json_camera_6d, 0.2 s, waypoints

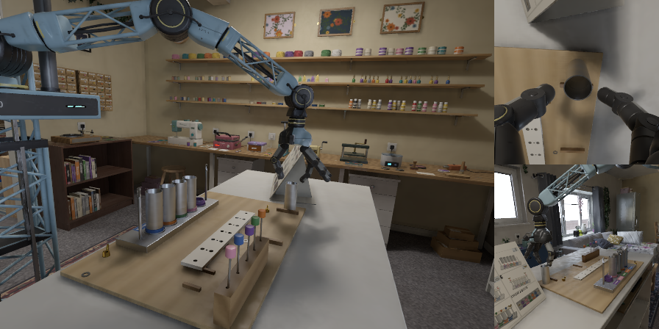R 164 39 963, -5 98 21, 93 11 -34, 57, tips 0 -41 175, 30 124 158, 0 39 178, -30 125 157. Base. Camera 369, 5 -98 -21
{"arm": {"position": [0.164, 0.039, 0.963], "rotation": [0.355, -0.176, 0.918, 0.934, 0.115, -0.339], "gripper": 0.057, "thumb": [0.000, -0.041, 0.175], "index": [0.030, 0.124, 0.158], "middle": [0.000, 0.039, 0.178], "ring": [-0.030, 0.125, 0.157]}, "base": [0.000, 0.000, 0.000]}

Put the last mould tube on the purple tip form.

{"arm": {"position": [0.163, 0.061, 0.965], "rotation": [0.356, -0.177, 0.918, 0.934, 0.114, -0.340], "gripper": 0.052, "thumb": [0.000, -0.039, 0.175], "index": [0.030, 0.124, 0.157], "middle": [0.000, 0.035, 0.178], "ring": [-0.030, 0.124, 0.158]}, "base": [0.000, 0.000, 0.000]}
